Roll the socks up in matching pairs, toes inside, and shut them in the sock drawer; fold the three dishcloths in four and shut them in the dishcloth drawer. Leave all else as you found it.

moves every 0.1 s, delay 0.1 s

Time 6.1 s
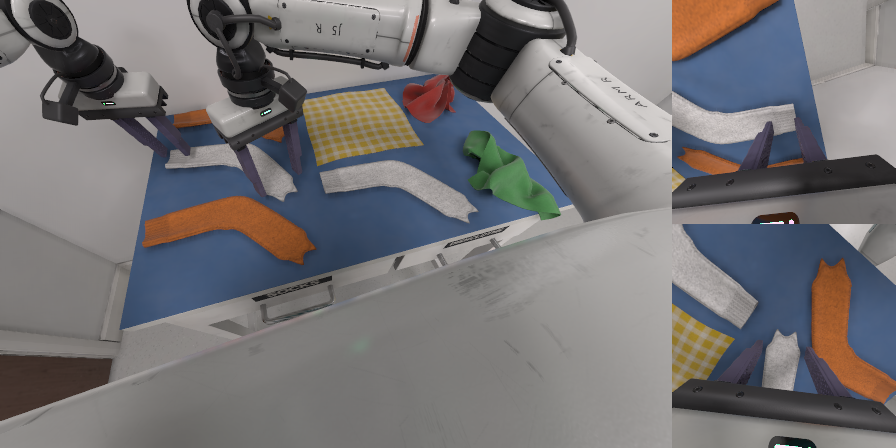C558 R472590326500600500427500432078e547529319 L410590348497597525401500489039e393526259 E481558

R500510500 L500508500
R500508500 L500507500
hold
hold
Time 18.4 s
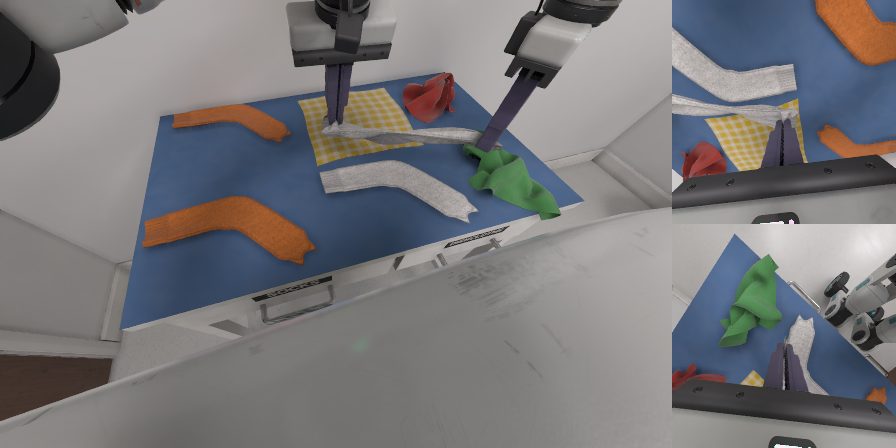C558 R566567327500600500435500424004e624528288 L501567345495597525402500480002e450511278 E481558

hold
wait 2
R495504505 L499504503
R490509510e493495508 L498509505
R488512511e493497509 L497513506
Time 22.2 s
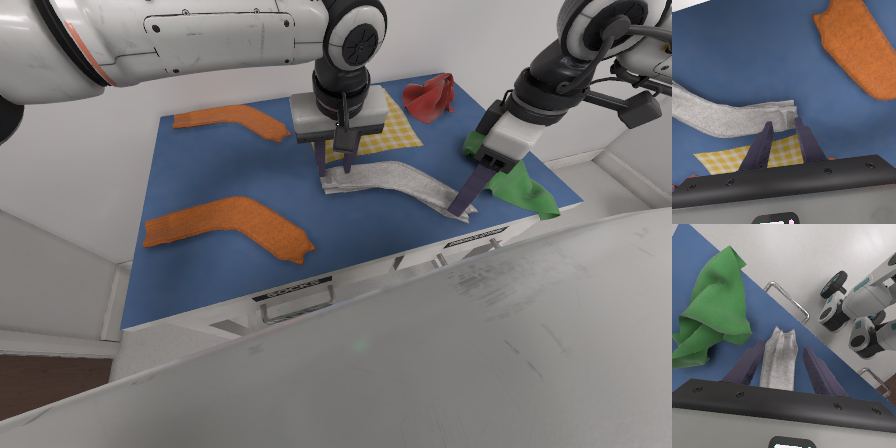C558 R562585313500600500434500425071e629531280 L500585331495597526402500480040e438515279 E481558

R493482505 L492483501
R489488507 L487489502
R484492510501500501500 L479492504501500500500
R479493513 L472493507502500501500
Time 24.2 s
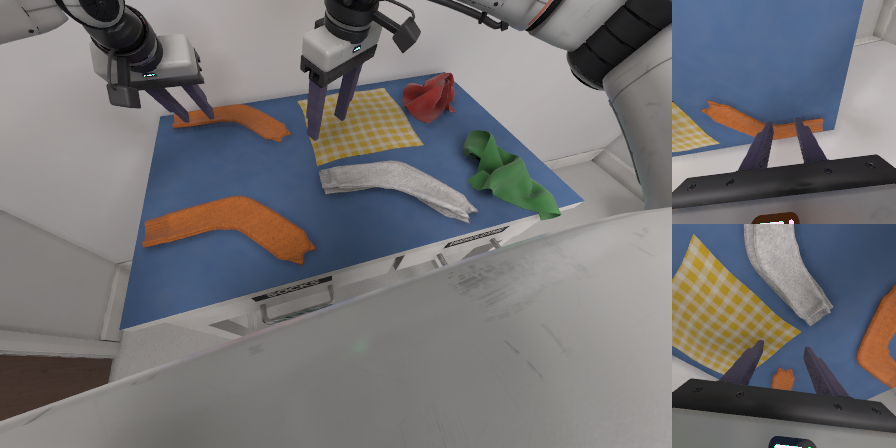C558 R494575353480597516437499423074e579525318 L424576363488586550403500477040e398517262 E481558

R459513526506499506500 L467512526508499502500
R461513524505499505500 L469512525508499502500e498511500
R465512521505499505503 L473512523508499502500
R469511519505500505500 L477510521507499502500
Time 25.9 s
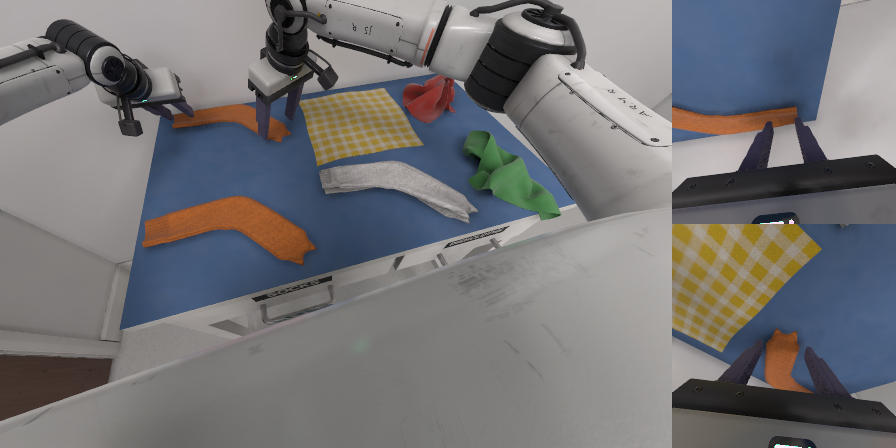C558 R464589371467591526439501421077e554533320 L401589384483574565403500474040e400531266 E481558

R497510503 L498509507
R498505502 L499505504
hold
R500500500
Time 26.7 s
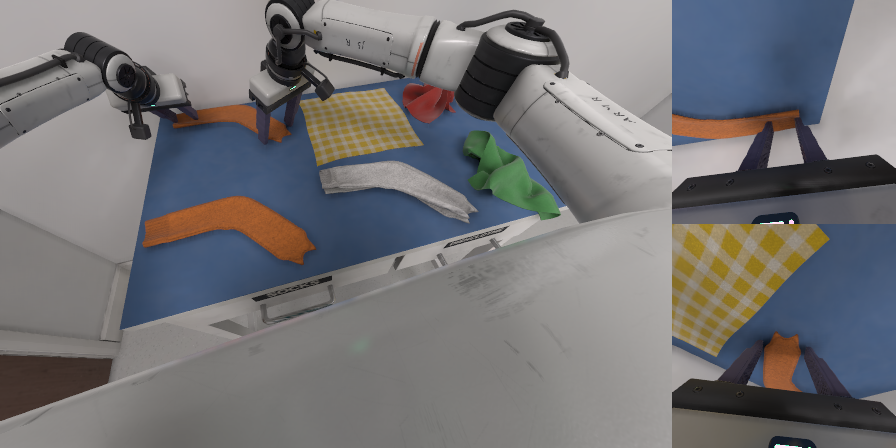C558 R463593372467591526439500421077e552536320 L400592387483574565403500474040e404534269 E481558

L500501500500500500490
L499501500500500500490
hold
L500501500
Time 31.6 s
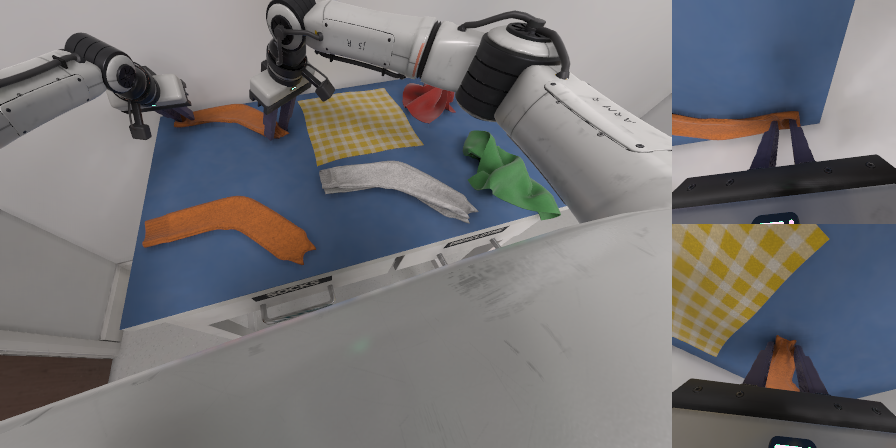C558 R463593372466590526439500421038e552536320 L400592387483574565403500475020e404534268 E481558

R500500500500500500490 L500501500500500500490
hold
L500501500500500500491
R499500501500500500490 L499501500500500500495
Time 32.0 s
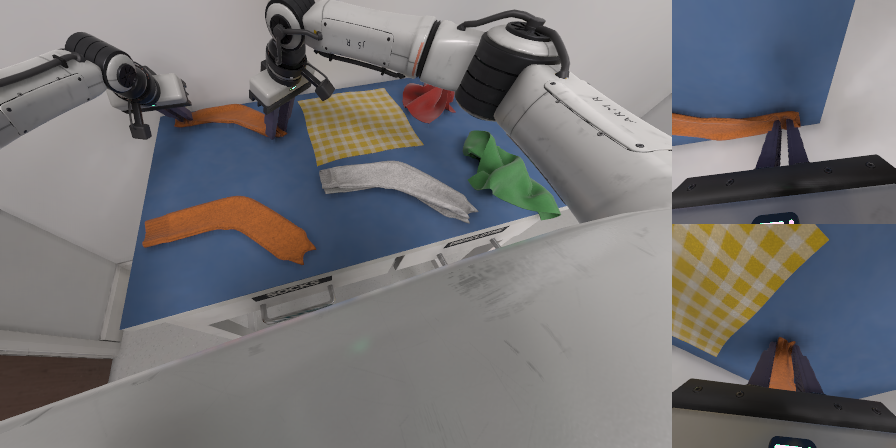C558 R463593372467591526439501421030e552535320 L400592387483574565403500475011e404534269 E481558

R500500501500500500490 L499501500500500500495
R500500500500500500491
R500500500500500500491
R500500500500500500491
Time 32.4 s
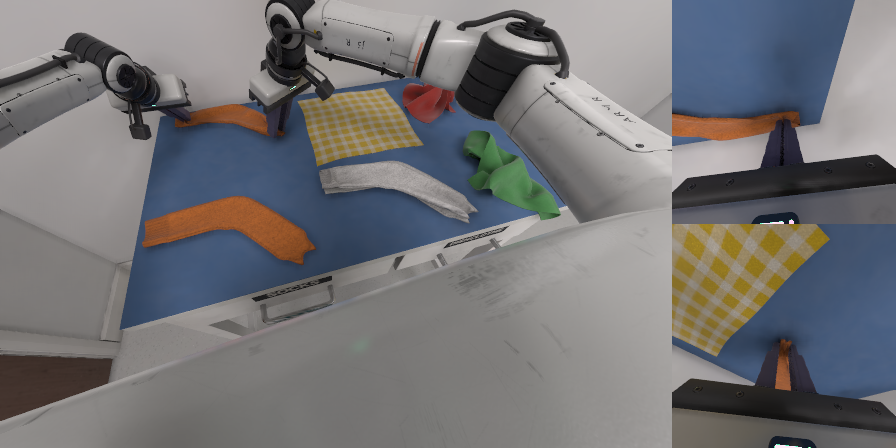C558 R463593372467591526439501421018e552535320 L400592387483574565403500475002e404534268 E481558

hold
R500501500500500500495
hold
hold
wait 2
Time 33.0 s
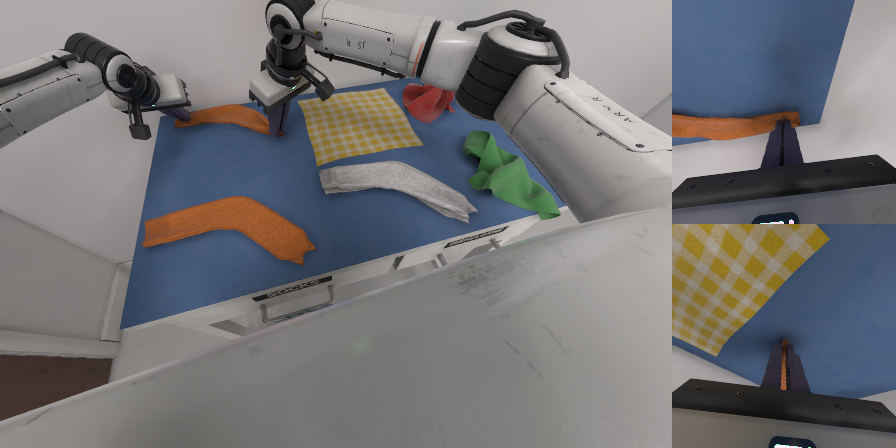C558 R463593372467591526439501421008e552535320 L400592387483574565403500475002e404534268 E481558

hold
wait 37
R500492498 L502493498
R500484495 L504485496
R500477493 L505478494e494483496
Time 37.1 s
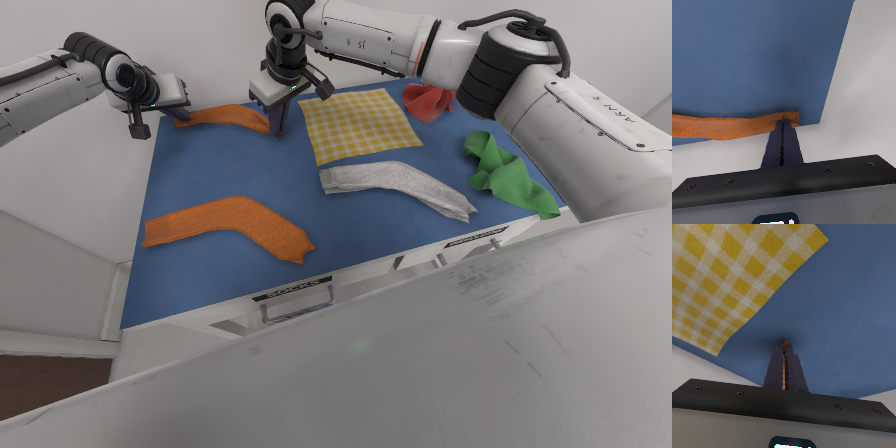C558 R463592372467591526439501421005e552535320 L401591386483574565403500474002e403533268 E481558

R501475492 L505477492e493482495
R502476491 L505478491
R502479489499500500500 L506480489
R503482485499500499500 L506482484
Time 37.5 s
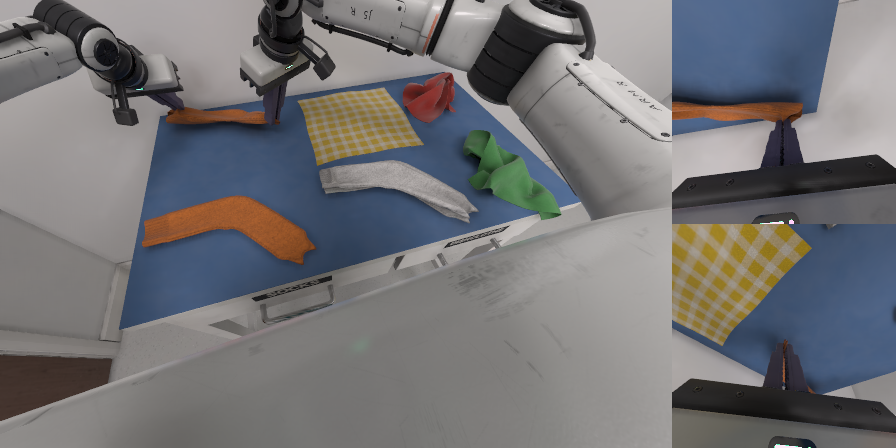C558 R463582369467591527439501421005e554530320 L403582383482574565403500474002e400527265 E481558

R505485480498500498500 L506485478
R508487474497499497500 L506487472
R510487469496499496500 L507487467
R511488464496499494500 L508488462e479487474
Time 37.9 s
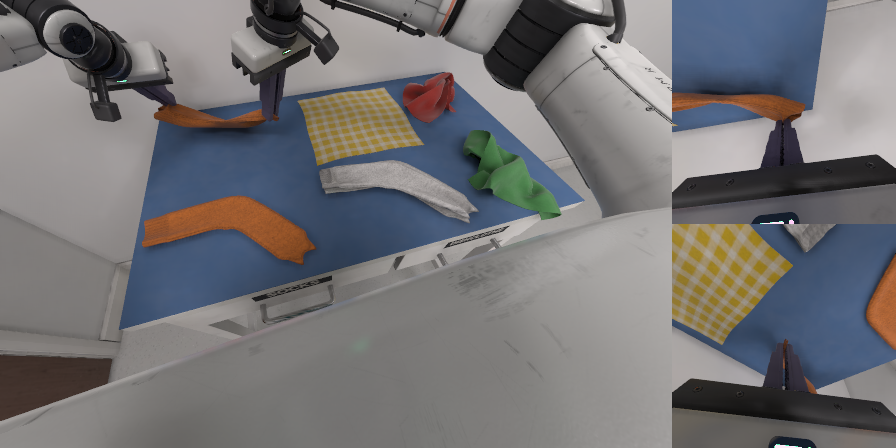C558 R466574359469592524439500421005e557525320 L406574373482574565403500474002e393522258 E481558

R512490462495498493500 L508490458
R513493462494498493500 L509493458
R512496461494498493500 L511497458498500499500
R512499460494498492500 L512500457496499499500e488493478
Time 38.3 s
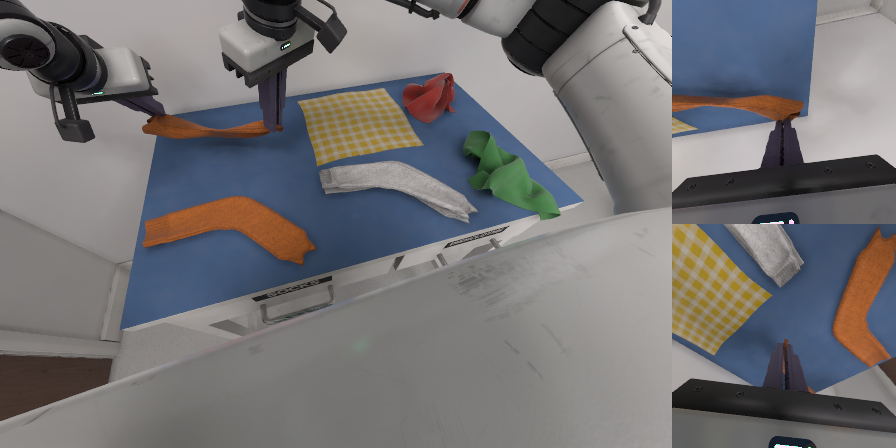C558 R470570345476595519440501420005e559521320 L409570357482573566403500474002e383518246 E481558

R512502459493498490500 L513501456495498498500
R512504459492499489500 L515504454492496497500
R512505459492499489500 L515506453490496497500
R512507461493498491500 L513507457490497498500
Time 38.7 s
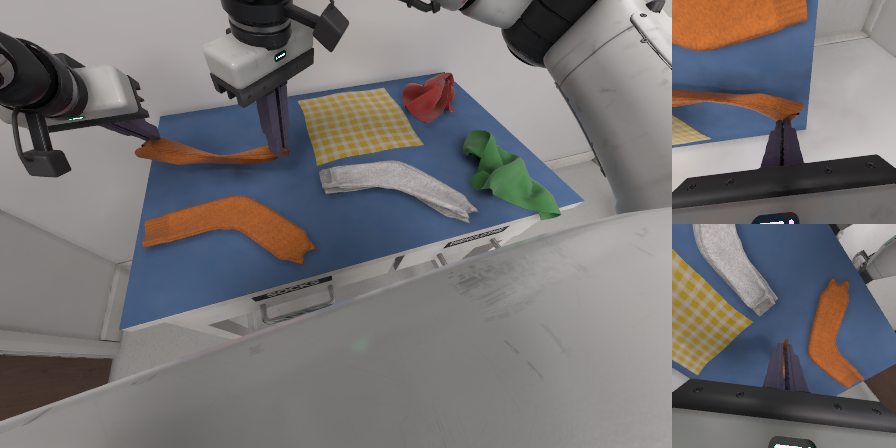C558 R477570325491599508442501418005e557519319 L415570335482578560404501471002e379515238 E481558

R510509466495498494500e497499500 L511509463492497498500e497496492
R506513472497499497500 L507513470e496498490
R503516476 L503517476
R502519480 L500519480
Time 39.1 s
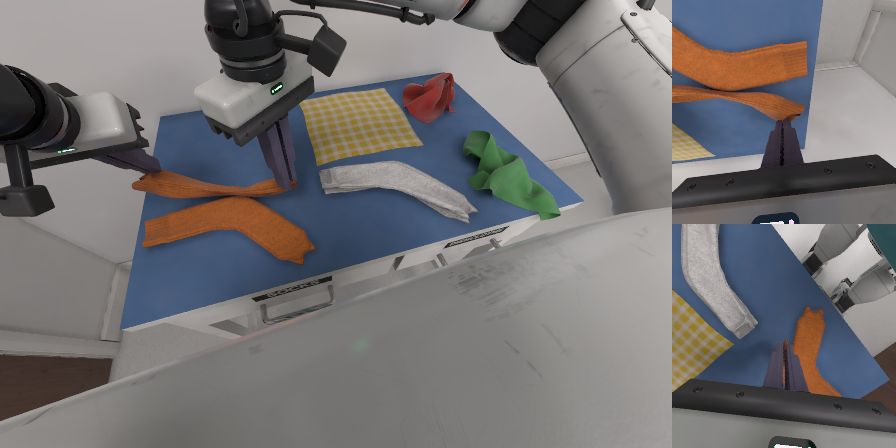C558 R481574310500600501444501417005e554519319 L420574318482584551405500467002e377514233 E481558

R501520483 L499519482
R501517484 L499516484
R500513486 L499512486
R500511487 L499509487
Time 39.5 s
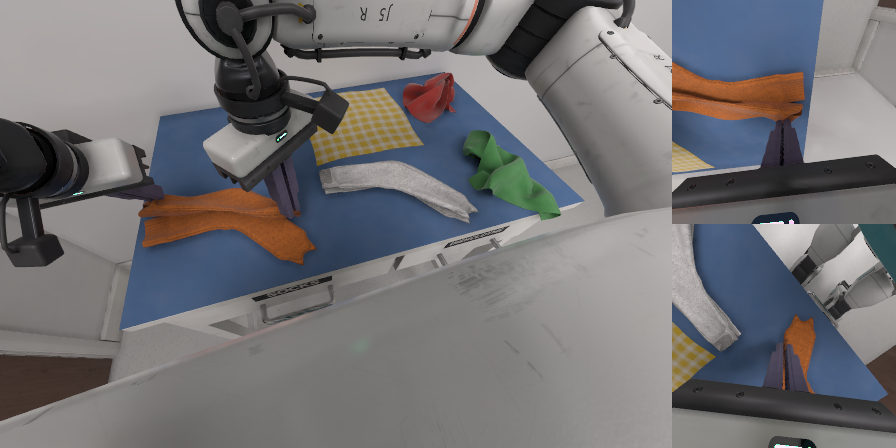C558 R482582301500600501444501417005e554523320 L420582310482584551405500467002e374518228 E481558

R501510488 L499509488499500500500
R501509489 L499508489
R500508490 L499507490
R500508490 L499507490
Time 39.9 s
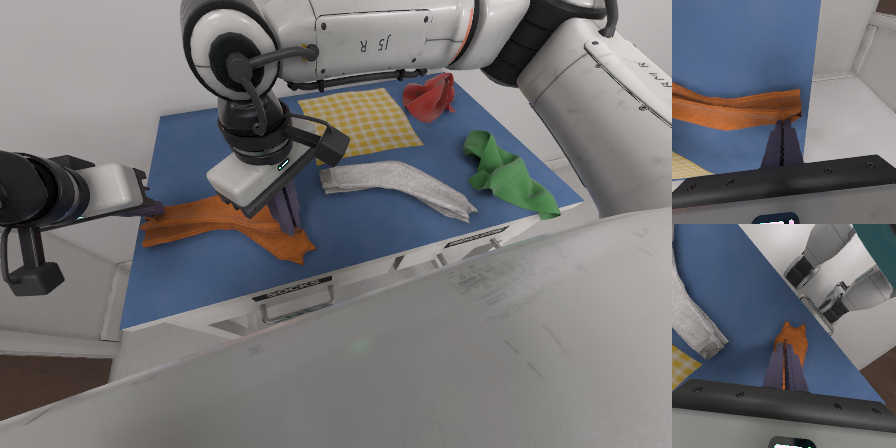C558 R482587296500600500444501417005e553525320 L420585305483585550405500468002e373521225 E481558

R501509491 L499508491
R501508493 L499507492
R501506494 L499506494
hold
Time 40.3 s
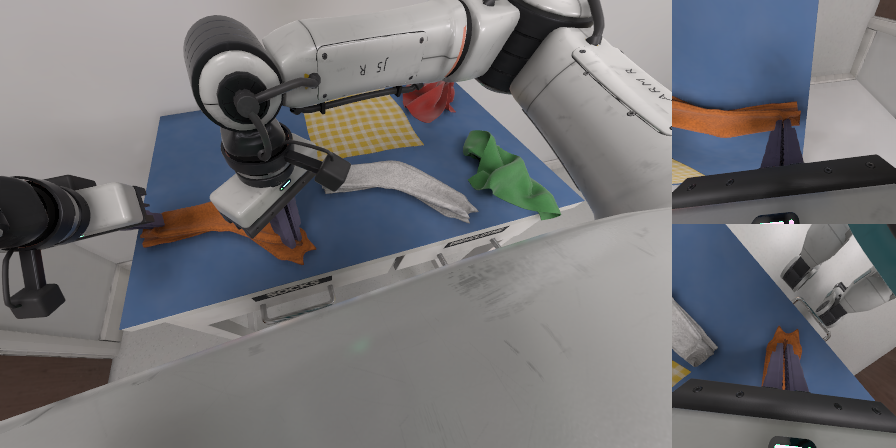C558 R482591292500600500444500417005e552527320 L419589301483585550405500467002e372523222 E481558

hold
hold
R502500498 L501500499
R504500497 L502500498
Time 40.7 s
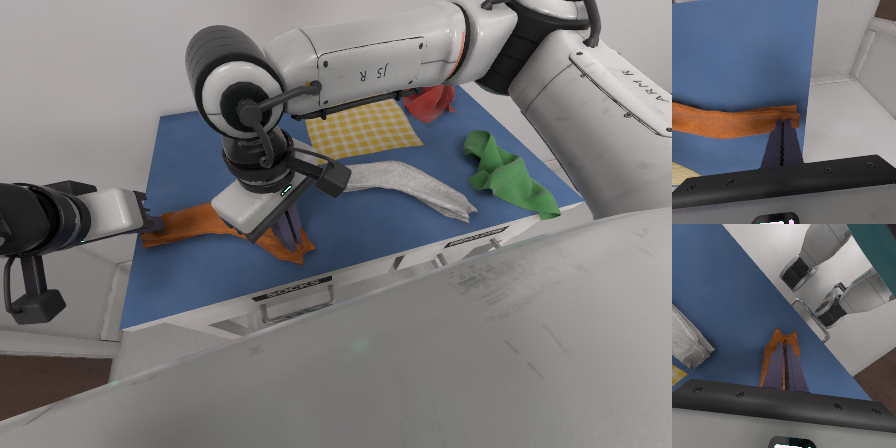C558 R483591291500600500444500417005e552527320 L419590300483585550405500467002e372523221 E481558

R504500497 L503501498
R504500498500500500540 L502501498500500500538
R502500499500500500540 L501500499
R501500499500500500540
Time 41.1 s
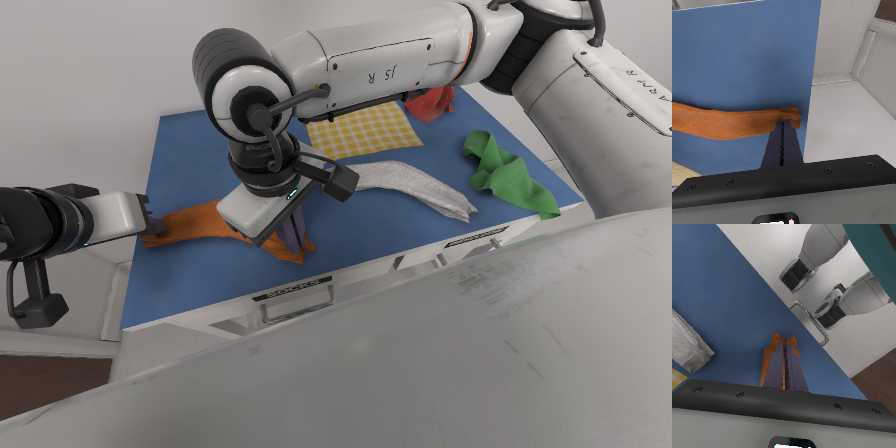C558 R484591290500600500444500417005e553527320 L420590299483585550405500468002e372523222 E481558

R500500500500500500540
R500500500500500500535
hold
hold
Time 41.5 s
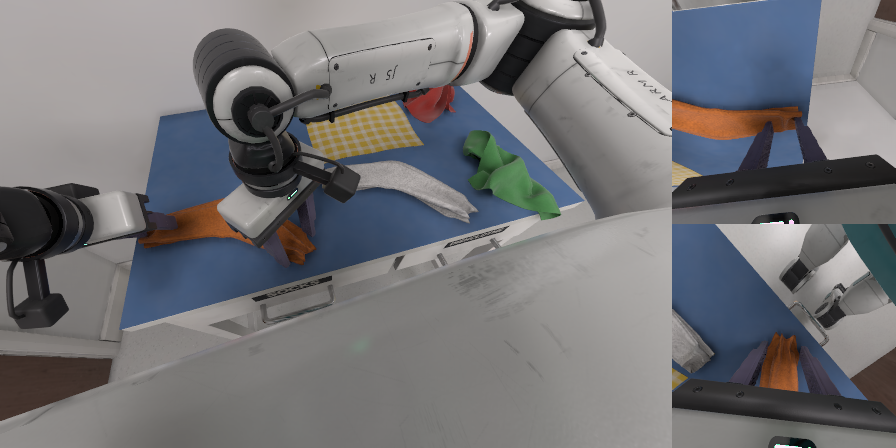C558 R484591290500600501444500417059e553527320 L420590299483585550405500468040e372523222 E481558

hold
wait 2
R500495501 L500496500
R500490501 L501491499
R500486501 L501487499
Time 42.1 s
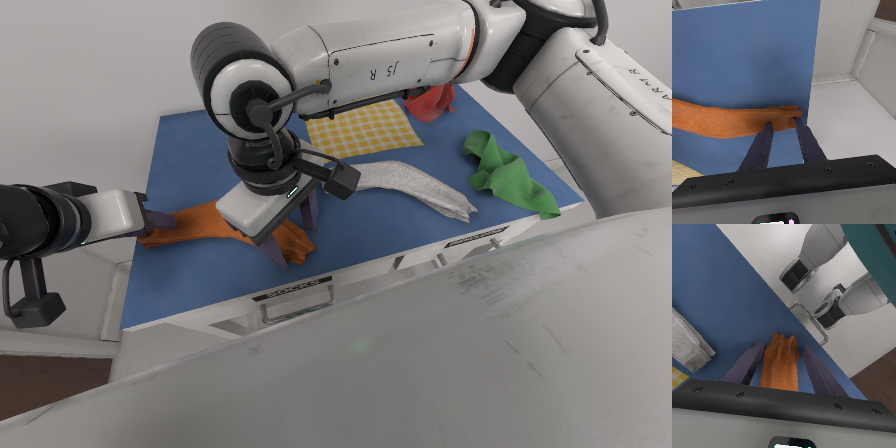C558 R484590290500600500444500417072e553526320 L420589299482585550405500468040e372523222 E481558

R500484501 L501485499
R500483502 L501485499e500491497
R500484502 L501485499e501490498
R501487501 L501487499
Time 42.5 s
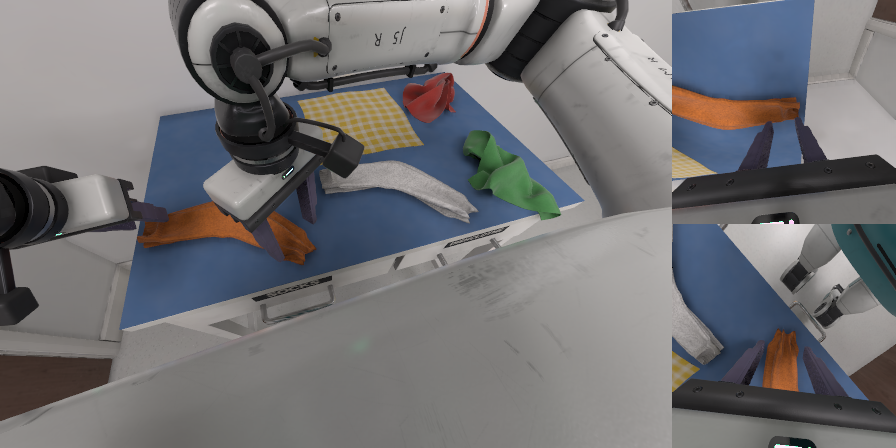C558 R484583291500600501444500417072e553523320 L421582299483585550405500468040e372520221 E481558

R501490502 L501490498500500500503
R502493503500501499500 L502492498
R503495503500502500500 L502494498500501500504
R505496503500504500500 L502496499499502501500
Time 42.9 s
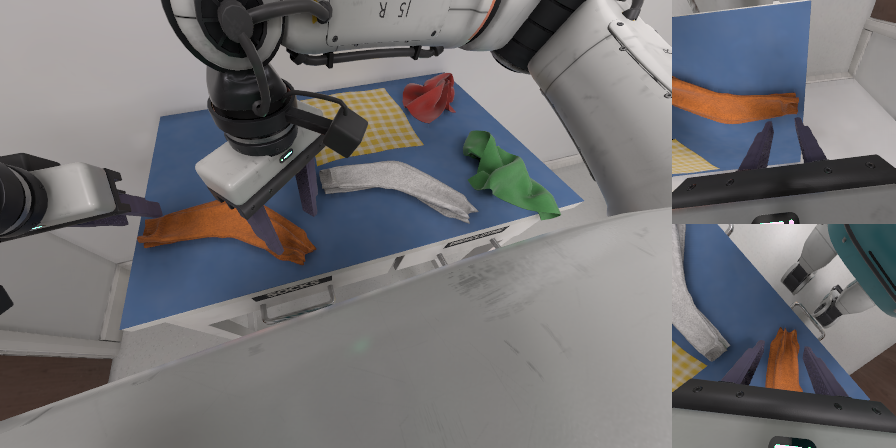C558 R485579292500600501443501418072e554521319 L421578298483585550405500468040e372518220 E481558

R507496504500505500500 L503496499498503501500
R509496505500507500500 L504495498498504502500
R511497506500509500500 L504495498498505502504
R512497507500510500500 L505496498497506502500
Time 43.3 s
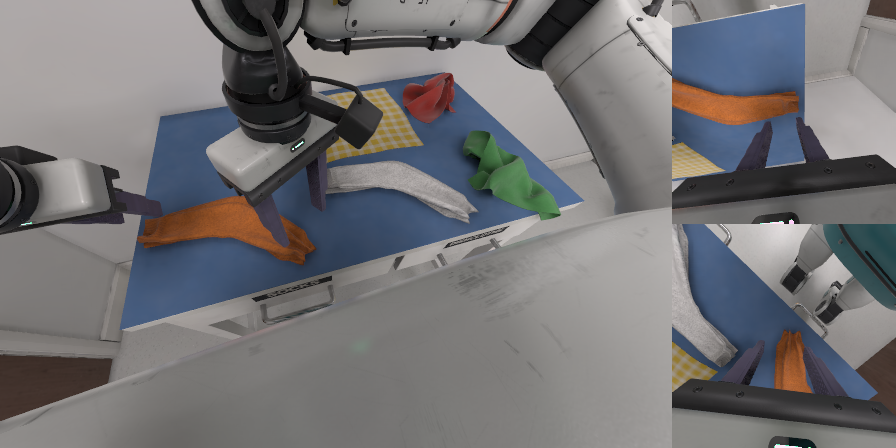C558 R488577294500600500436500423072e557520319 L423576297483585549404497473048e373516220 E481558

R514497508500511500500 L504496498496507503500
R516497508500513500500e518495498 L505496497496508503500
R516497508500514500500 L505496497496508503504
R517497508499514499500 L505496498496508503500
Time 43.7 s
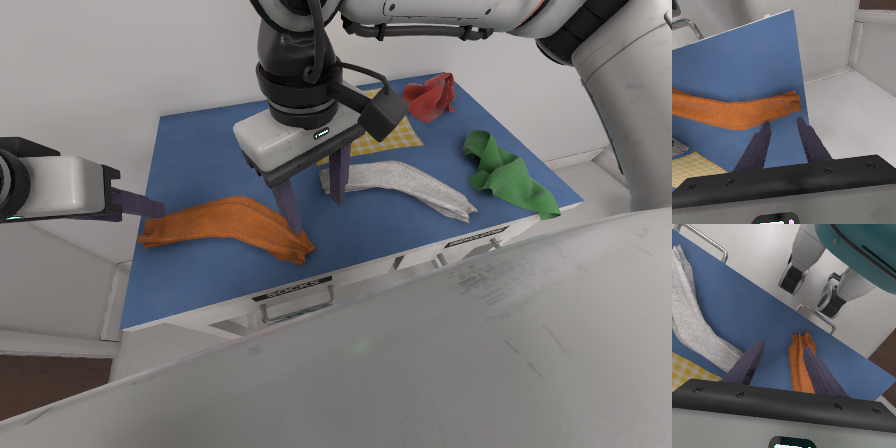C558 R494576297500600501424500435072e565519319 L425574296485587546402492483048e373515222 E481558

R519497509499515499500 L506497498495509503503
R519497510500516500500 L507497497495510504500
R519497509500517500500 L507497497495510504500
R520498509500518500500 L507497497495511504500
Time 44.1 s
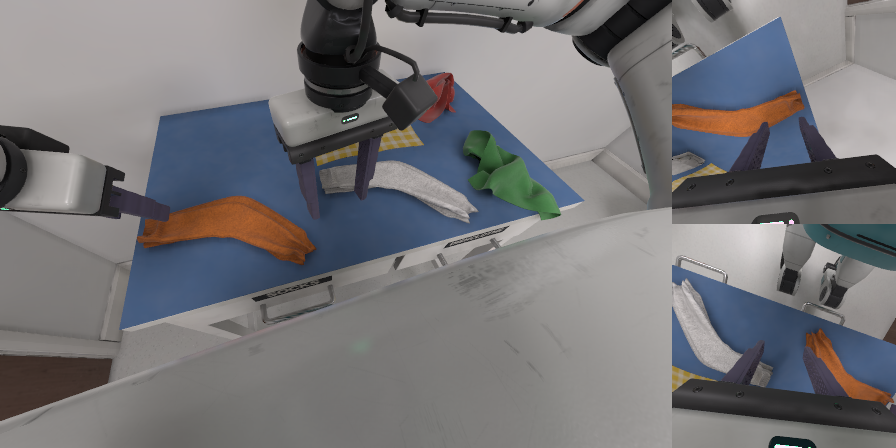C558 R503574301500600500410500457072e574518318 L428572295487590541401485500055e374513224 E481558

R521498510500518500500 L507497497494511504504
R521498510500518499500 L507498498494511504500e506491509
R521498509500518499500 L508498498495511504500
R520499509500518500500 L508498497495511504500
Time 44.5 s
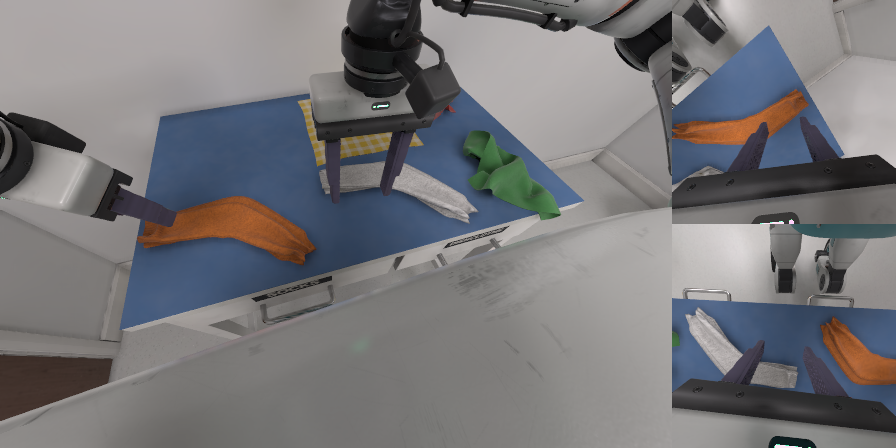C558 R512573306500600500401500484072e585519315 L431571294488593536404480518059e376510228 E481558

R520499509500518500500 L508498497494511505504
R520499509500518499500 L508498498494511505500
R519499509500518499500e518499491 L508498498494511504500
R518499508500517500500e518499490 L507499497494511504500
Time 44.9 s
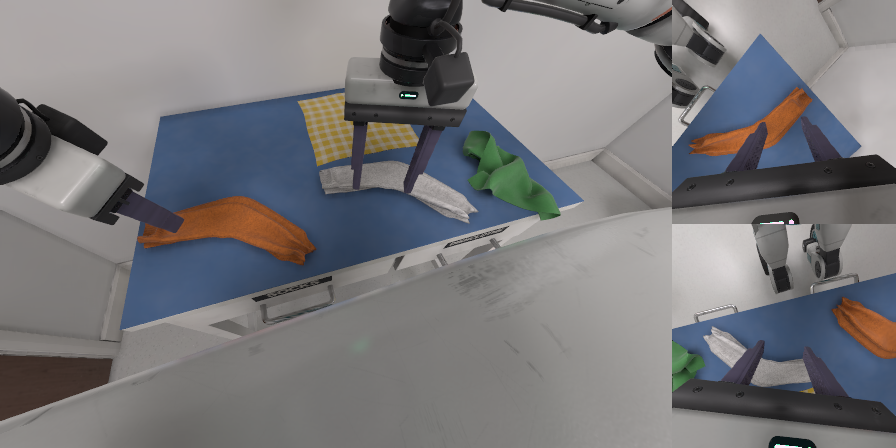C558 R521573310500600500401500513072e594520312 L435570292487595529410476537063e379507232 E481558

R517499507500517500500e517499490 L508499497495511504504
R516499506500516500500e515501491 L508499498495511504500
R515499506500515500500 L508500498495511504500
R513500505500514499500 L508500498495510504500
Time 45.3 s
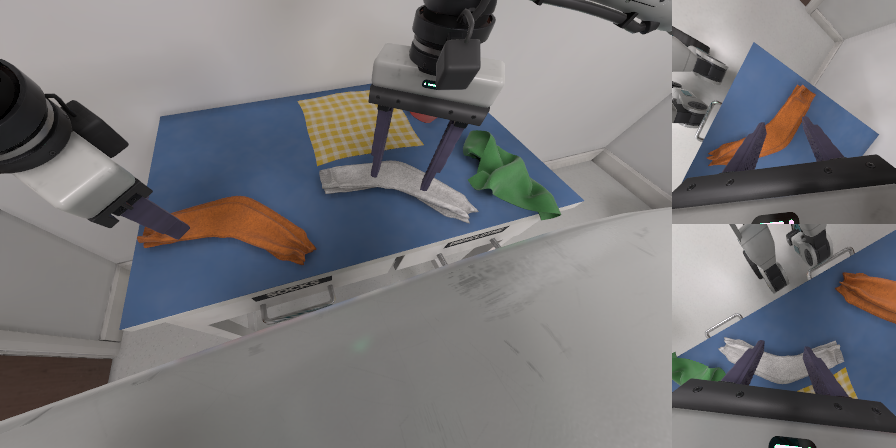C558 R529572313500600500407500538072e602519307 L438570291485596524420474554067e382505237 E481558

R512500505500514499500 L508500498495509503503
R511500504500513500500 L509500498496509503500
R510500503500513500500 L509500498497510504500
R510500503500513500500 L509501498498511505500
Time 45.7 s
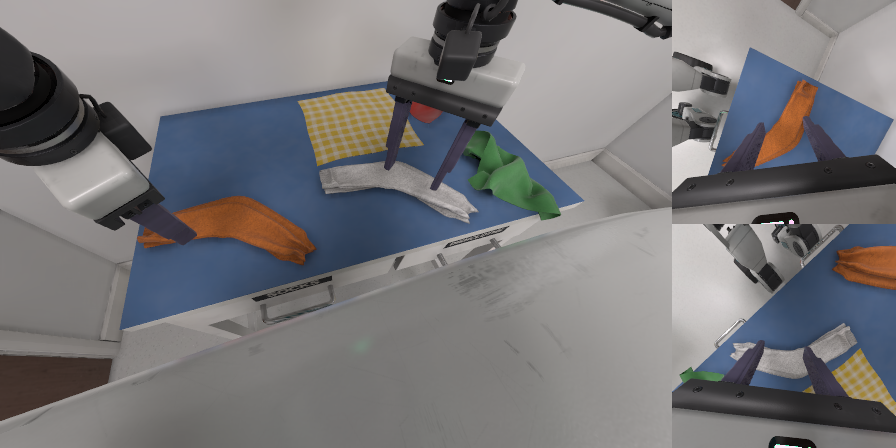C558 R534572315500600499418500557072e606520304 L442570290483597520430474567070e386504242 E481558

R510500503500513500503 L510501498498511505500
R510500503500513500500 L511501499497511505500
R510500503500513499500 L512501499497511505503e514493512
R510500502500513499500 L513502498497511504500e514493511
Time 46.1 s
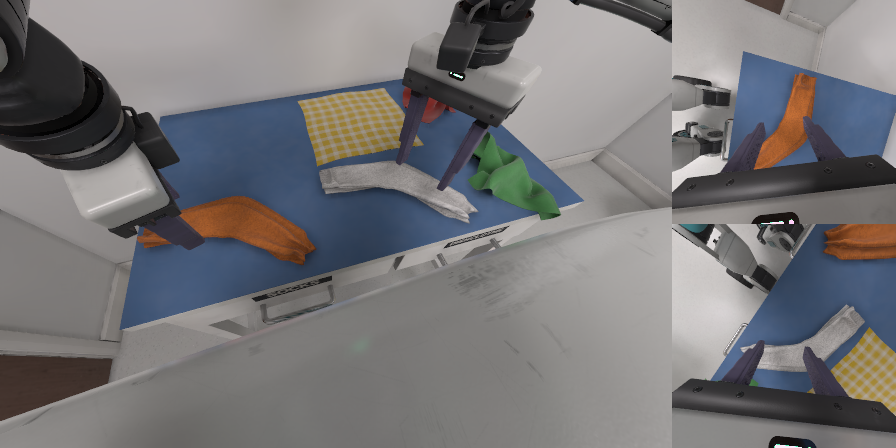C558 R539572316500600499431500572075e610521301 L447570290479596519445472579070e391502248 E481558

R510500502501514500500 L513502498497511505500
R509500502501514500500 L513502499497512505500
R509500502500513500500 L514502500497512505500
R509500502500513500500 L514502500497512505500
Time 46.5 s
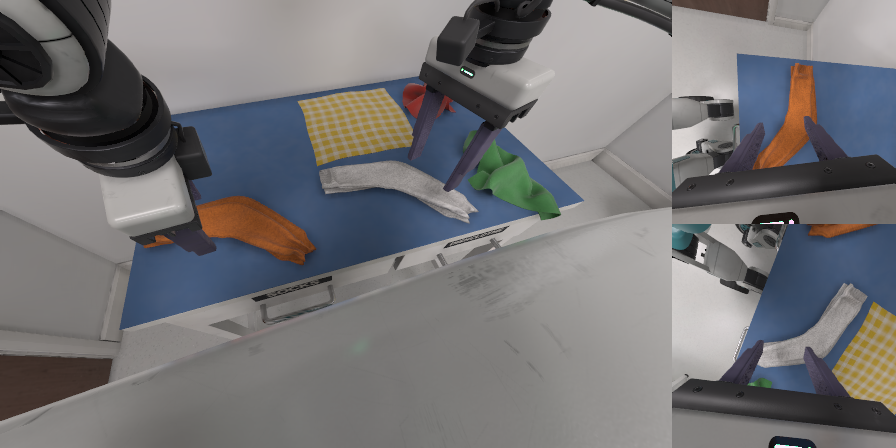C558 R543572317500600500448500585075e613522299 L453571289475595519462473589073e397499253 E481558

R510500502500514500500 L515502499496512505500
R510500501500514500500 L515502499496512505500
R509500501500513500503 L515503499497512505503
R508500501500513500500 L515503499497512505500
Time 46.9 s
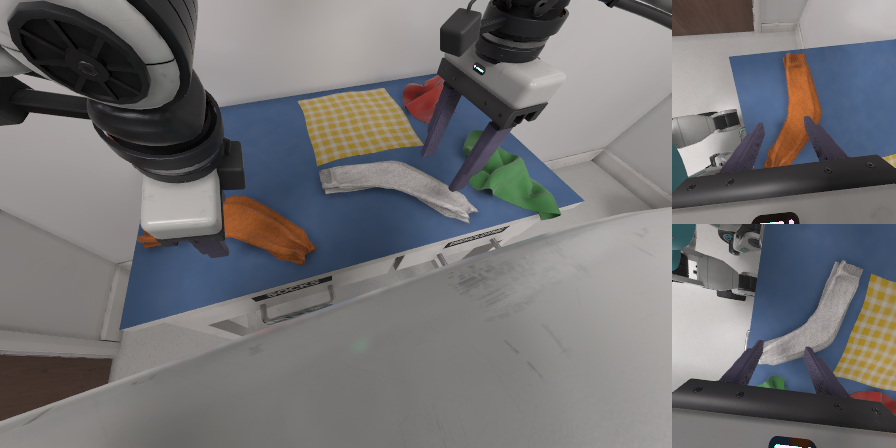C558 R547572318500600500465500594075e616523296 L458572289471594518479475595073e405498260 E481558

R508500501500513500500 L515503500497513505504
R509500501500513500500 L515503500497512505500
R508499501500513500500 L515503499497512505500
R508500501500512500500e505497493 L515503499497512504500
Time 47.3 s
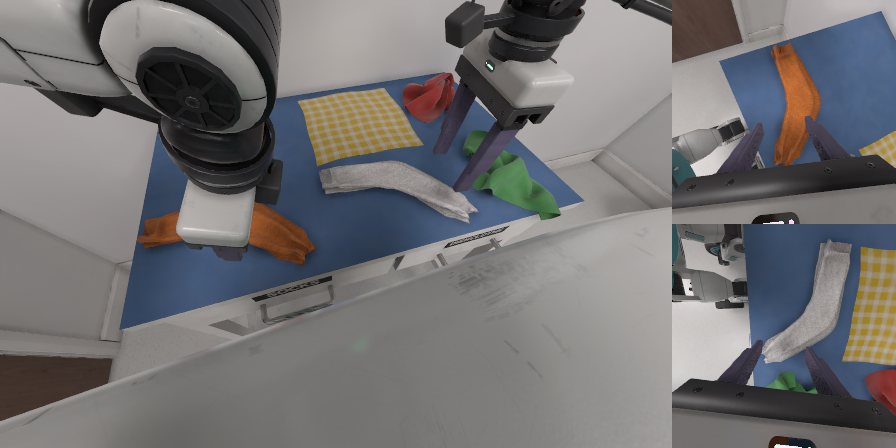C558 R551572318500600500487500599078e619524293 L466573289466592520502480598077e414498265 E481558

R508500500500512500500e505498493 L515502500497511504500
R507500500500512500500 L515502500497511505500
R508501501500511500503 L514503499498511505503
R507500501500511500500 L513503500498510504500
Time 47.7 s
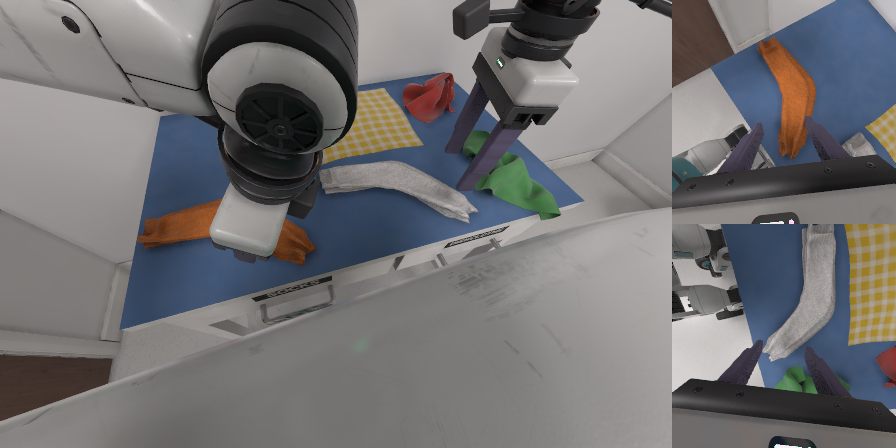C558 R554572318500600500506500600078e621524290 L473575288463590522521485597077e423498269 E481558

R506499500500511500500 L513503500497510504500
R506500500500510500500 L513503500497510504500e517498503
R507500500500509500500 L512502500498509504500
R506500500500509499500 L511502500498508503500
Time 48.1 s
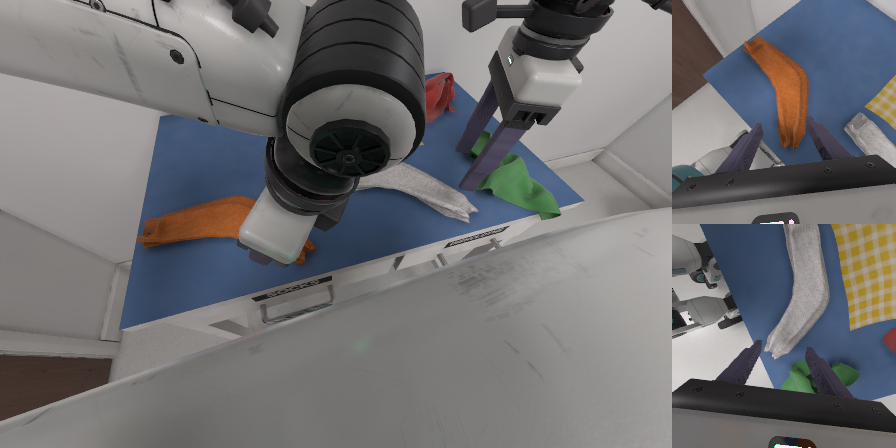C558 R557572319499600500522500597081e623525288 L478576289461589524537491593080e431498271 E481558

R505500501500509500500 L511502500498508503500
R505500501500508500500 L510502500498508503500
R505500500500507500503 L509502499499507503503
R503500500500506500500 L508502500499506502500
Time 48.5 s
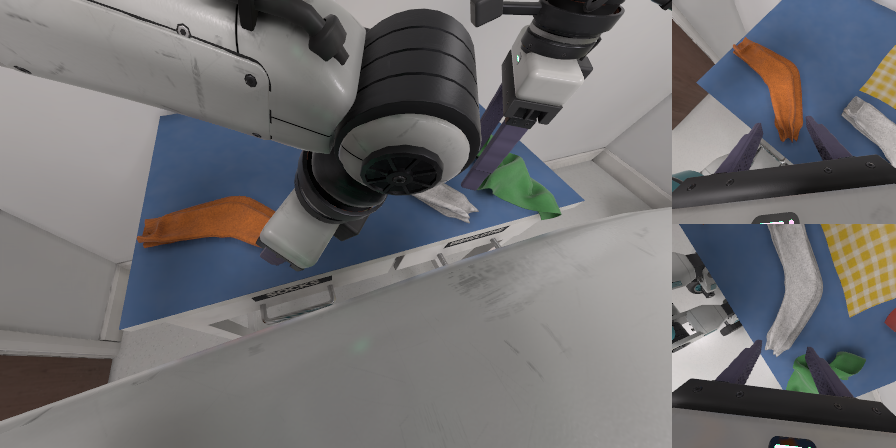C558 R560572319500600500534500594081e624526286 L483576288460588526547496588080e437499272 E481558

R503500500500505500500 L507501500498506502500
R504500501500505500500 L506501500499505502500
R503500501500504500500 L505501500499504501500
R501500500500502500500
